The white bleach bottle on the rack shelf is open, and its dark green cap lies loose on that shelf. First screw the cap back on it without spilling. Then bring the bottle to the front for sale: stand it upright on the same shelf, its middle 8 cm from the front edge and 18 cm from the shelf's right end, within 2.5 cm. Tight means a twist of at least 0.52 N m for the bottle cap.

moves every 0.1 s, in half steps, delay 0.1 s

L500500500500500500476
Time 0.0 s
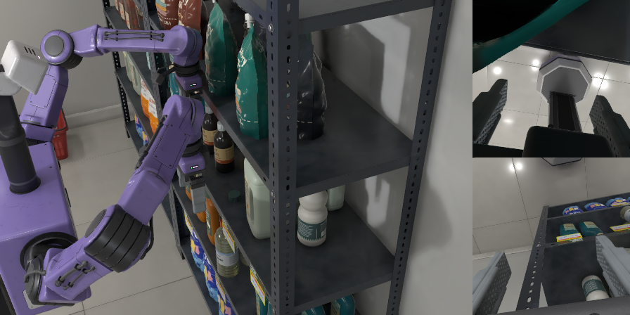C536 R467713509500600500463500593094e444668429 L461712601500600500537500407094e378663610

R502506506505506504500 L496510500502500499500
R504514514515514509500 L490526499504500500500
R511528529528528518500 L486554500507500500500
R519542540539540525500 L481578500509500499500
R524550549548548531500 L482598502509500499500e488516526
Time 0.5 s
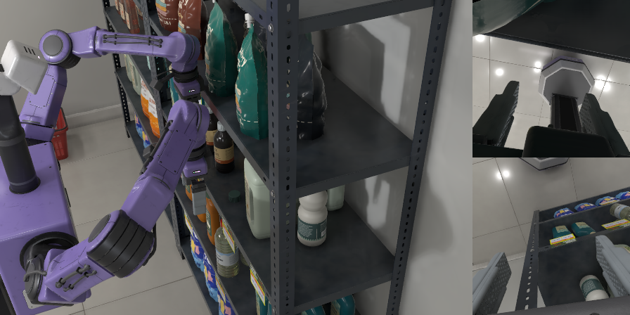C536 R468715513495599510473489596094e445670428 L459718601500600503537502407070e377663611

R527552554551552536500 L483606504508500497500e493522530
R528550556552554538500 L488610508506500498500e502526529
R529550557552556538500 L492608510505500497500e509526525
R530548554551556536500 L499610513505500497500e517528523
R533546552550558537500 L502608515505500497500e520528520
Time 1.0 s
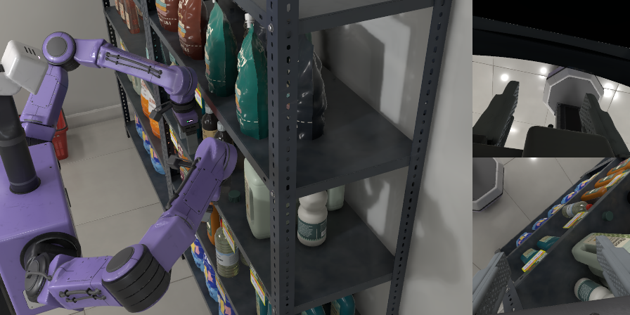C536 R474726524482585550517453587094e451682420 L457741602502600508537507407070e376668617

R535546551550558537500 L505608516504500495500e526532519
R538546549548558538500 L507608519504500495500e528534518
R539546546548558538500 L512608519e531538518
R540544544546558539500 L516606521501500494500
R542544540546560539500 L524602523
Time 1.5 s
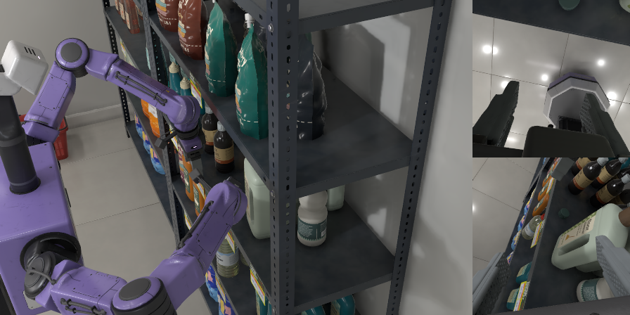C536 R482737536492554584566440545094e454697413 L459766606504599511537509407070e383676622

R544544536544560539500 L533598526496500498500
R549544533543562537500 L545592530496498500500
R550546530541564538500 L556586533493498504500e563568502
R552548526541564538500 L567574531492498505500e567576497
R554548522540564536500 L575564525488500508500
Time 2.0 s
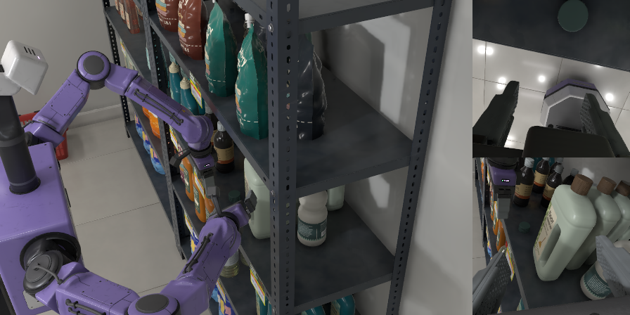C536 R491746542518530594589454497094e457705413 L467784611503600508538506408070e393685622

R560548519540566536500e534562542 L570548517487500506500
R563550517541566535500e537558555 L556534507488502503500
R576554515542566532500e539562568 L536518501e521530492
R591562513543566527500 Le511516495
R606564518538558519500
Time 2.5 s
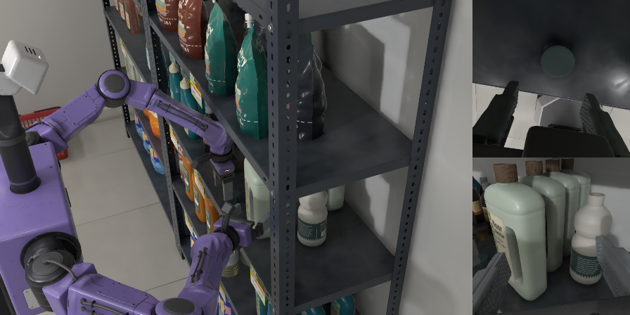C536 R507758547559511580581489442094e466720425 L479793614500600500537500407070e404700620

R612564526530546507500
R600552534521528499500
R572538535513516494500
R541520526506506494500
R517508515
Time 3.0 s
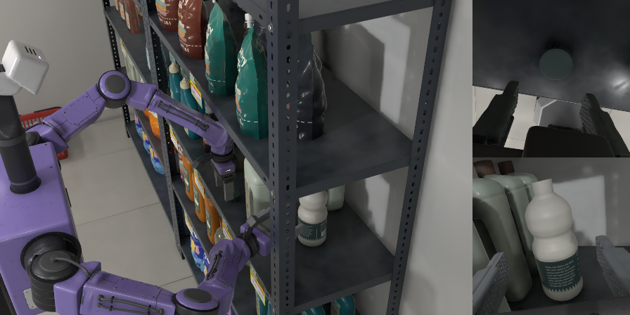C536 R526768552575501566566501425094e470732441 L479793614500600500537500407070e404700620

hold
hold
hold
R501502502500500500495 L503500501
R512504511500496500500 L509504504
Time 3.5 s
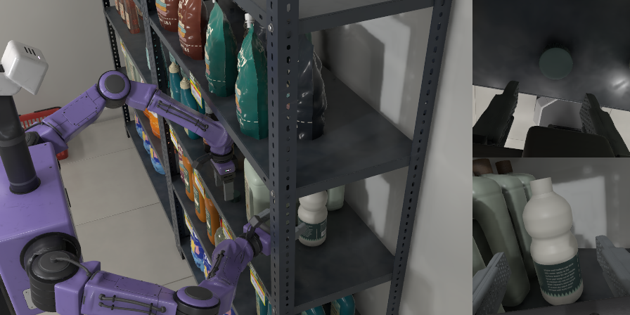C536 R527769553575500566566500425089e470732443 L479793614500600500537500407070e404700620

R526508522500492500500 L516506506500502500500
R546510539500490500500 L528512511
R562512556500490500500 L536516515498502501500
R570508565500492500500 L536522515
R569504567 L527526513
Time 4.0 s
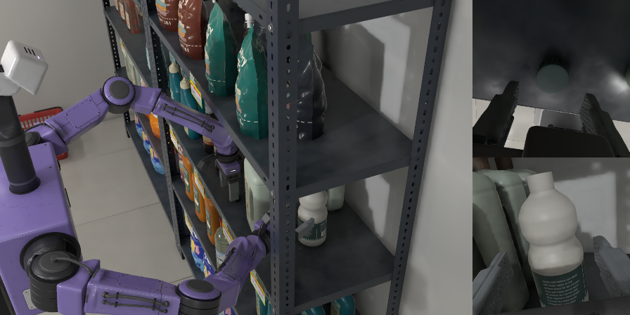C536 R535770560571500570570500429089e471734448 L484795616500600500536500407070e408703618

R558502558 L516530506
R546500549 L507530503
R533498533 L502526499
R523498525 L500520500
R513500513
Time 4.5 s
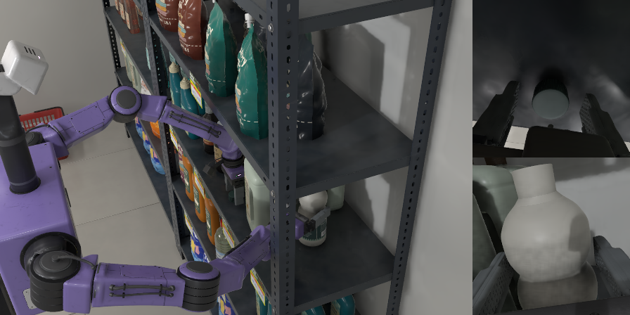C536 R546771572570500571571500430089e470737466 L487802617500600499536500407070e411710615

hold
L500500500
R500498500500500500495 L499500498500500500495
hold
R500500500500500500495 L500500500500500500495
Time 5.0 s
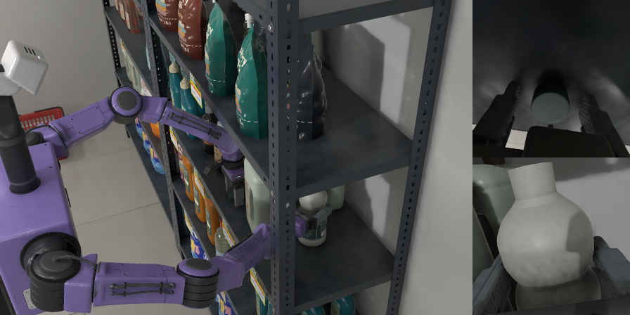C536 R547771573570500571571500430084e469737467 L487802617500600499536500407065e412710615

L500500500500500500495
R500500500500500500495 L500500500500500500495
L500500500500500500495
R500500500500500500495 L500500500500500500495
L500498500500500500495
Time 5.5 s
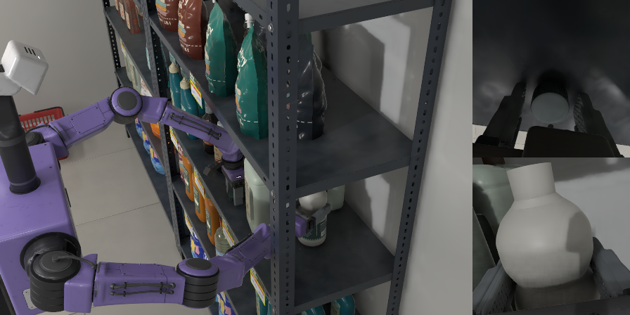C536 R547771573570500571571500430074e469737467 L487802617500600499536500407053e412710615

L500498500500500500495
L500498500500500500495
R500500500500500500495 L500500500500500500495
L500500500500500500495
L500500500500500500495
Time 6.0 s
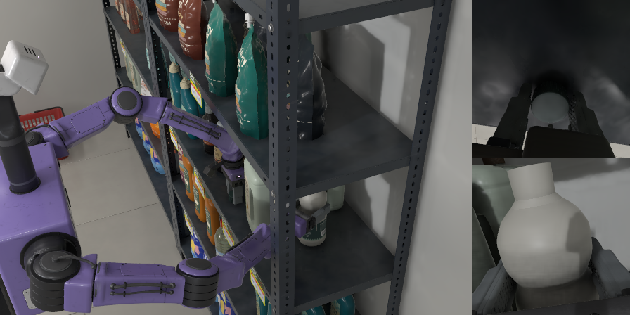C536 R547771573570500571571500430073e469737467 L487802617500600499536500407040e412710615

L500500500500500500495
hold
L500500500500500500495
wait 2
R499496498 L497492499
R498494497 L492484498
R495488496 L476470492e473468522
R490482492 L453464482502498499500
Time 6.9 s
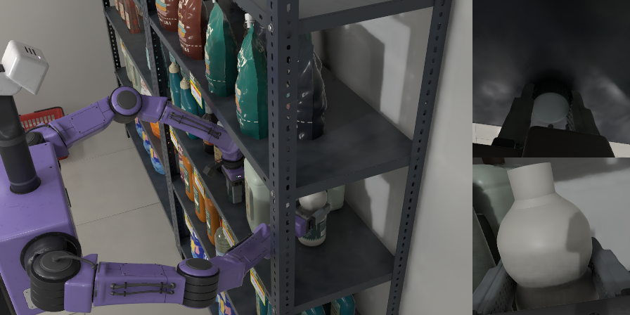C536 R547771572570500571571500430073e470737466 L486801617500600499536500407038e410708616

R479478482 L422462467502496499500
R467476474502502499500 L395466458500494500500
R454480461 L383468451500492500500e427424535
R443486456502502499500 L387466449498488501500e429432526
R437492450 L413452449499480503500e443436510
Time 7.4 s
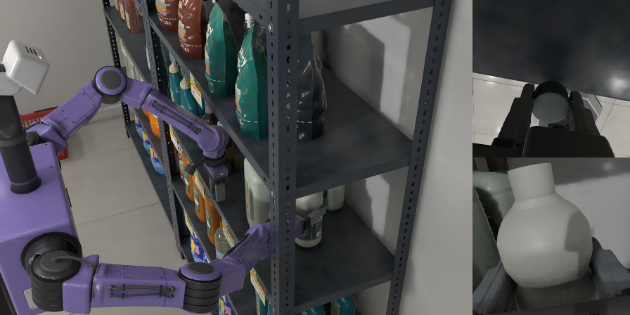C536 R541768567571500571571500429073e471733457 L469794610501600500539500408038e396693623

R436494448502502499500 L439438449499470503500e458436494
R436494448 L466422450499460503500e471436481
R436494448502502499500 L479416449501456502500e477436472
R436494448502502499500 L488412451500452500500
R434494449 L489410450500452500500
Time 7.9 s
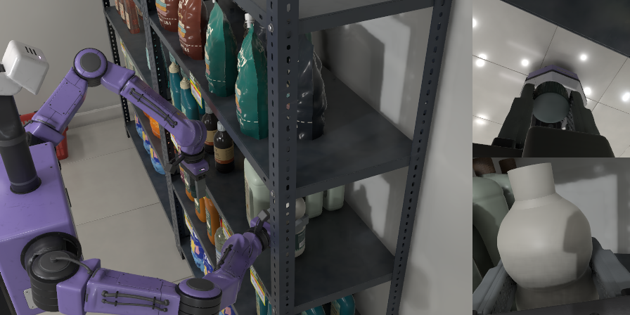C536 R528768556572501570570500428073e471731443 L458779599500600501561500420038e389679620

R434494452502504499500 L490410452498452501500
R432494456502506499500 L490410452498454501500e479444459
R428494461502510499500e489510464 L492412450500454500500e478448457
R426494466502512499500 L493414448500454500500e478452455
R423494473502514499500 L500422436500454500500e491454444
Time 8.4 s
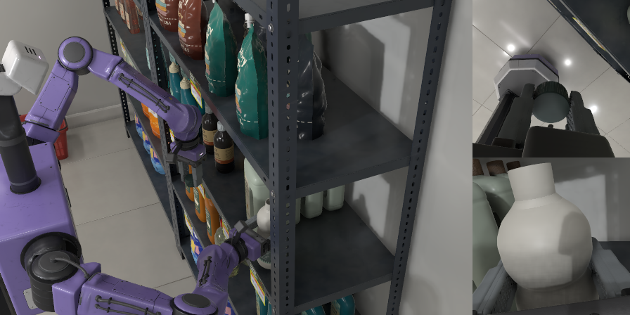C536 R515768547574501567567500426073e469730435 L457762590500600500583500444038e385669613

R423496476502514499500 L510432423500454500500e504458436
R421496477502514499500 L521442411500454500500e518464424
R421496477502514499500 L530448402500454500500e527472419
R422496478502512499500 L533452396498452501500e529478415
R423494480502510499500 L534452393497452499500e528482413
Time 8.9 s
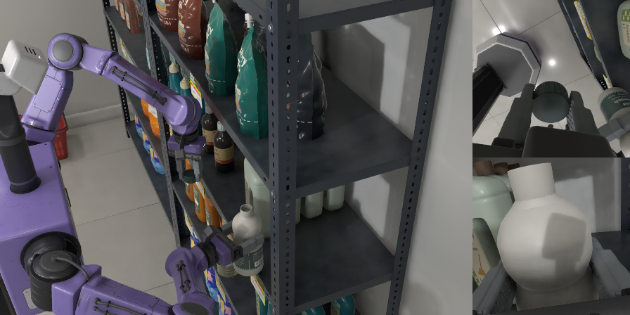C536 R498768541582501558558500418073e467735433 L460747572500600501598500478038e387659595

R424496482502508499500 L532454394499454498500e528488413
R429494481502506499500 L533458396499456498500
R434496483502506499500 L532470397500458500500
R441496485 L531484400500460500500
R453498490 L530498402499462498500
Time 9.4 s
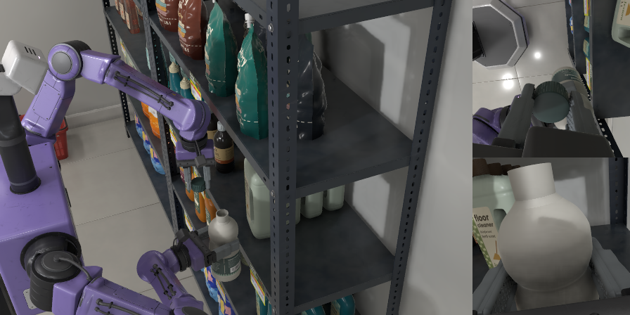C536 R483768536585501553553500415073e467739435 L467738549500600501599500512038e394658576

R468496494502502499500 L530506410499464498500
R482496497 L525508427499472498500e529520448
L517506449499480498500
L508504471
L502500489
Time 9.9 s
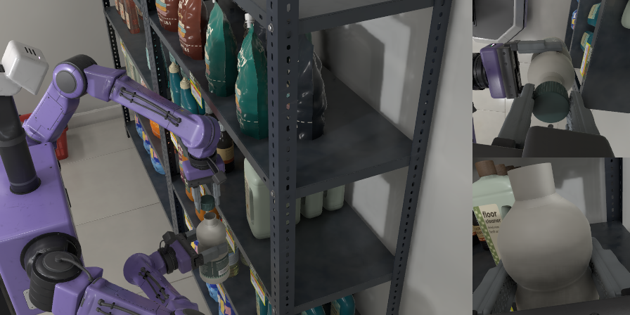C536 R478768535586501552552500414073e466741436 L473739534500600501595500532038e398661565

hold
hold
hold
hold
hold
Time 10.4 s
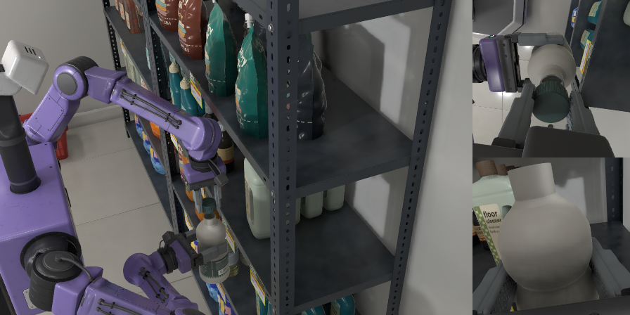C536 R478768535586501552552500414073e466741436 L473739532500600500594500534038e399661564

R498496501 L498502501500500500492
L498506501
L498510501
L498512501
L498514501
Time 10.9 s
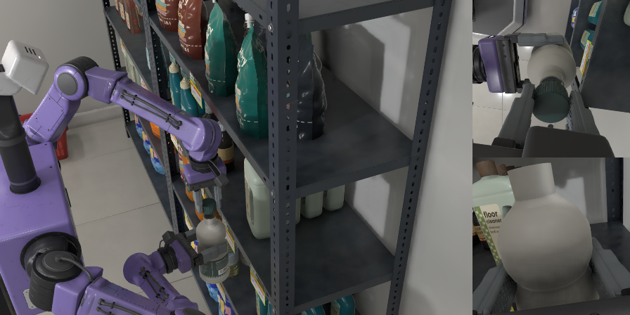C536 R478768535586501552552500414073e466741436 L473740532500600500594500534037e399662564

L498514501
L498514501
L500514500
L500514500
L499514498
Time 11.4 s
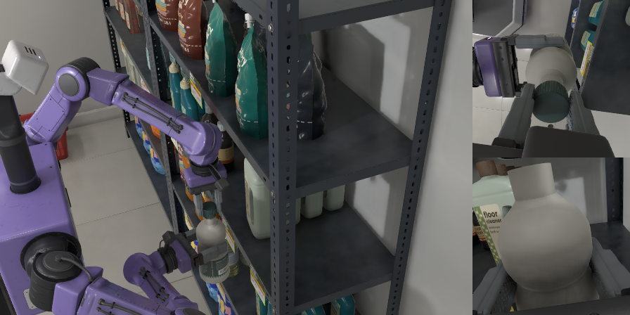C536 R478768535586501552552500414073e466741436 L473743533500600500594500534037e400662564

L497512499
L497512499
L497512499
L497514499
L500514500
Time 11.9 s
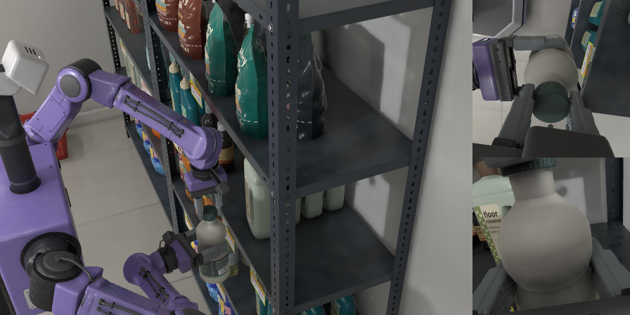C536 R478768535586501552552500414073e466741436 L473746532500600500594500534037e401663564

L498512501
L500512500
L497512499
L497514499
L497514499
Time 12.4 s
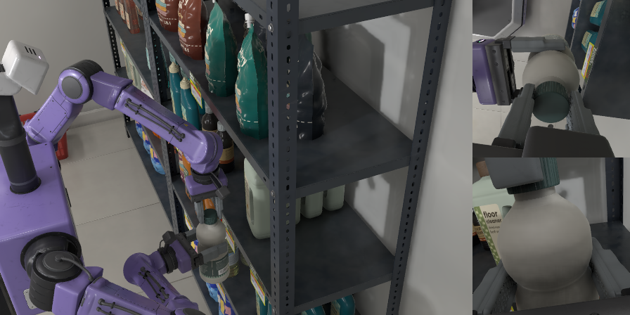C536 R478768535586501552552500414073e466741436 L473749533500600500594500534037e401664564

R498496501 L498498501
R498494501
hold
hold
hold
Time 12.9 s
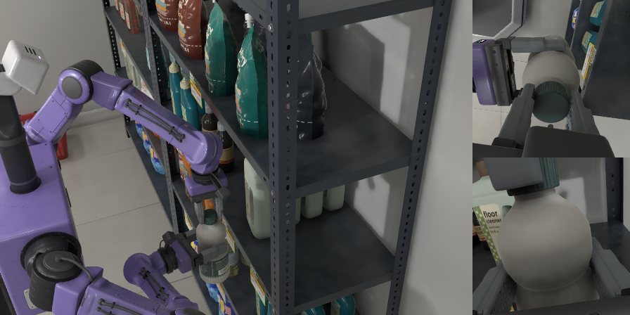C536 R478768535586501552552500414073e466741436 L473749533500600500594500534037e401664563

hold
R497498499500496500500 L499500498500524500500
R497498499500492500500 L499500498500552500500
R498496501500486500500 L499500498500588500500
R497496502500482500500 L500500500500612500500e520516549
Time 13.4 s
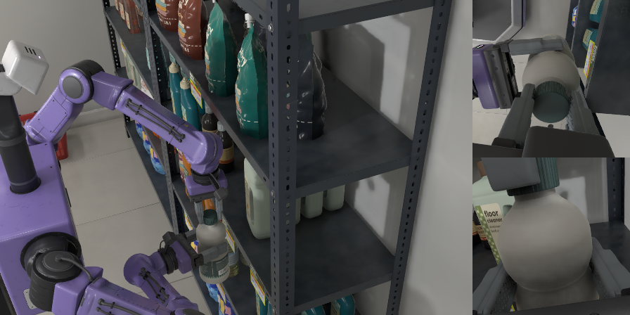C536 R477768535584501554554501416073e466740434 L473749532500600500599500517037e402664566

R498496504500480500500 L500500500500628500500
R495498503500480500500 L498500501500634500500e526526559
R497498502500480500500 L498500501500636500500
R497498502500480500500 L497500499500636500500e526532555
R497496502500478500500 L499500498500634500500
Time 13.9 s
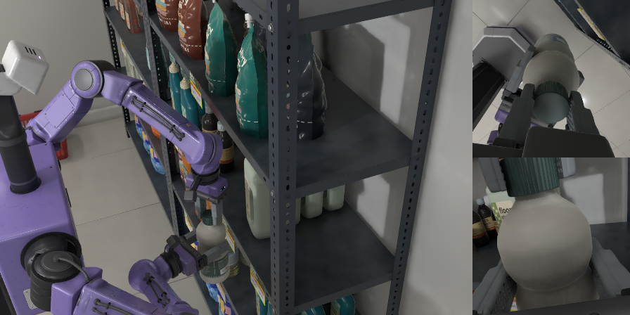C536 R477768536576500565565501424073e465736429 L473749532500600500578500438037e406668576

R497498502500480500500 L499500498500634500500e524540549
R497496502500480500500 L499500498500634500500
R497498502500480500500 L499500498500636500500e524544544
R497496502500478500500 L500500500500636500500
R497498502500478500500 L497500499500636500500e523550540
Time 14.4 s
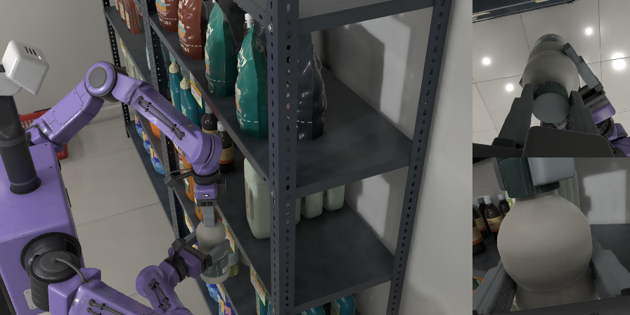C536 R476768536564500577577500436073e463731422 L473750532500600501480501402037e412678587

R496498500498480501500 L497500499499634498500
R496498500500480500500 L497500499499634498500
R497496502500480500500 L498500501498634501500e517550527
R497498502501480502500 L498500501500636500500
R496496500501480502500 L499500498500636500500e518556521
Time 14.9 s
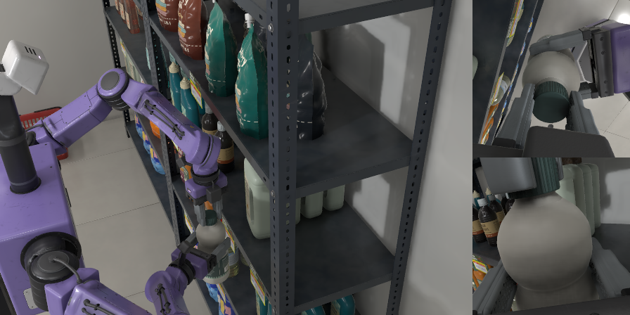C536 R476768537551500586586500449073e461727417 L473750532500600501407500463037e416688594

R496498500501480502500 L499500498500636500500
R496496500501480502500 L499500498499634498500e516558518
R496496500500480500500 L498500501499634498500
R494496502500480500500 L498500501499636498500e513558513
R496496500500480500500 L498500501499636498500
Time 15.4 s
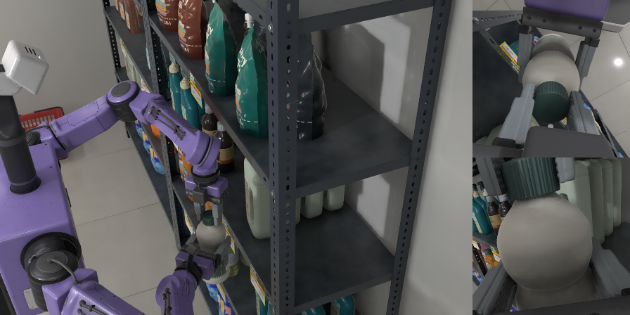C536 R475768537538501593593500462073e459725413 L473750532500600501419500558037e420700597

R494498502503478501500 L498502501500636500500e514560503
R496498500503480501500 L500502500500634500500
R496498500503482501500 L500502500500624500500e511554498
R497496499500484500500 L500500500499610498500
R496496500500486500500 L498500501499586498500
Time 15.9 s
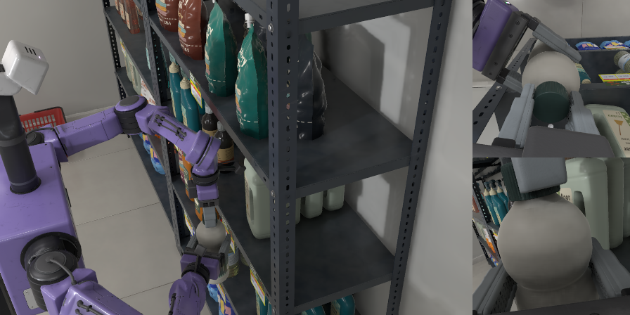C536 R474768537524500597597501476073e458724412 L473750532500600501503499600037e422711597

R496496500500488500500 L498500501499566498500e505528497
L496500500500542500500
hold
L497498499
hold
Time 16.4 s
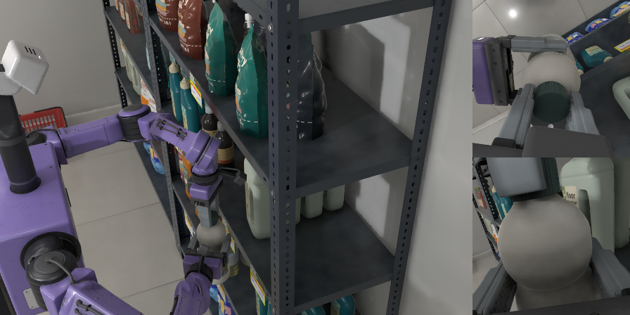C536 R474768537520501598598500480073e458723412 L473750532500600500536500593037e422714597

hold
L496498500503506501525
hold
hold
L499500498500504500500
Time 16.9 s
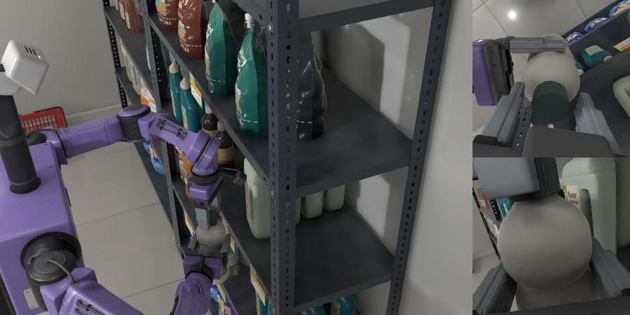C536 R474768537518501598598501482073e458723413 L473750533500600500538500593062e422714597

L499498498
L499486498
R501498502 L497468499
R515496505502506499500 L497446502
R535496511502514499500 L493432504e497458495
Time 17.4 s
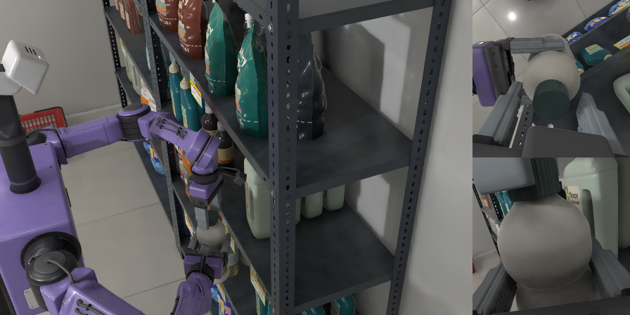C536 R474768537518501598598501482073e459722413 L473748532500600500539500592062e422713596

R565494520502526499500 L487428513
R589494528502534499500e523514535 L478432521
R608494531500540500500 L475444528
R610496532501544502500 L478458526
R610496532501546502500 L485476517
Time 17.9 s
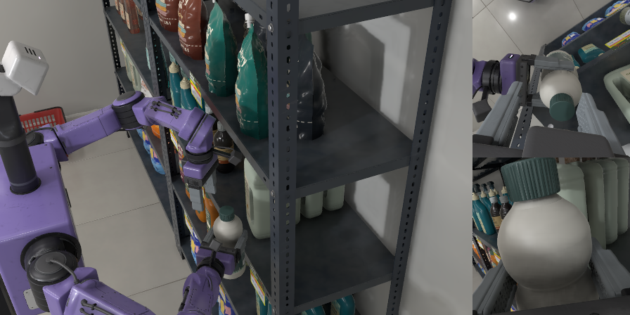C536 R491768542538499593593500462073e464725421 L470734536500600500539500592062e419703599

R608496528501546502500 L492488505
R606498529500544500500
R601498528500540500500
R588504530500530500500
R569506527500522500500
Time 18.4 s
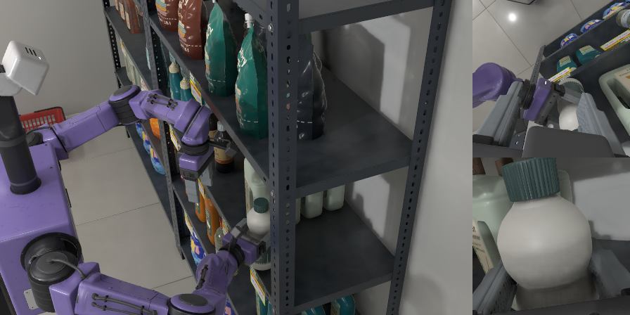C536 R514768549565499576576501435073e470726436 L469731537500600500539500592062e419701600

R546510520
R524512511500506500500
R508510505
R500504500
hold
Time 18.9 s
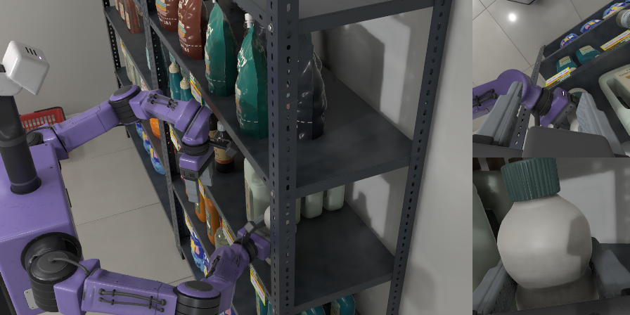C536 R522771552570499571571501430073e471728442 L469731537500600500539500592062e419701600

R499502498
hold
hold
R500498500
L500500500
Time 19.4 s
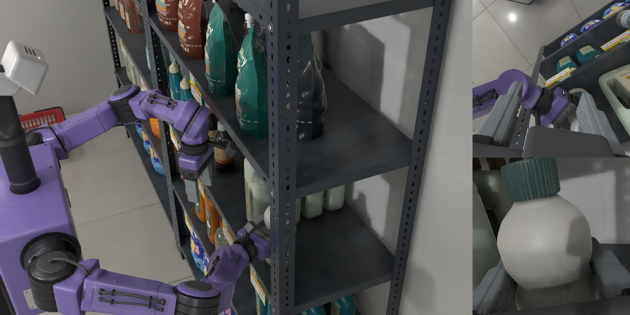C536 R522771552570499571571501430073e471728442 L469731537500600500539500592062e419701600

R500498500
hold
R499500498502500499521
hold
R499500498500500500500
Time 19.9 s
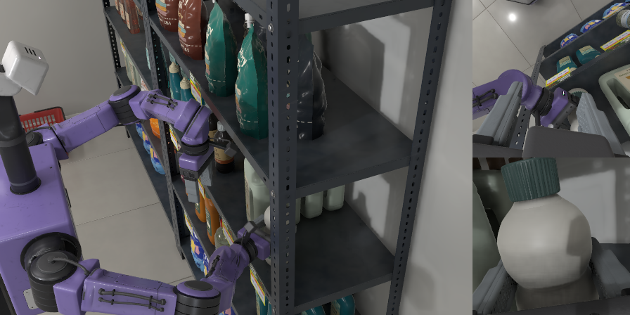C536 R522771552570499571571501430093e471728442 L469731537500600500539500592062e419701600

R500500500
hold
R491500494
R482502483
R465502463
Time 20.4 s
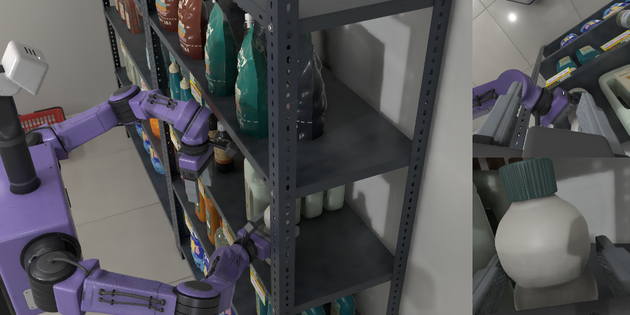C536 R522771552570499571571501430094e471728442 L469732537500600500539500592062e419701600

R448502448
R435500435
R428498428
R424498422
R423498424500500500500
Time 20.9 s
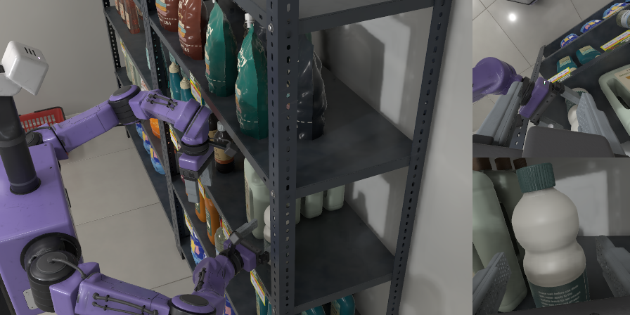C536 R509771540570500571571501430094e467727428 L469731537500600500539500592062e419701600

R431500433
R445500447
R465500468
hold
hold
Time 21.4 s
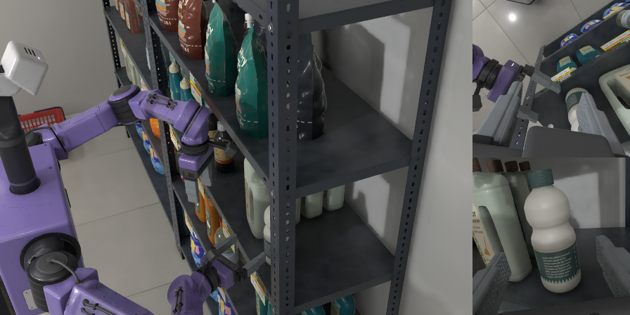C536 R497771528571500571571501429094e461727417 L469731537500600500539500592062e419701600

hold
R500500500
hold
hold
hold
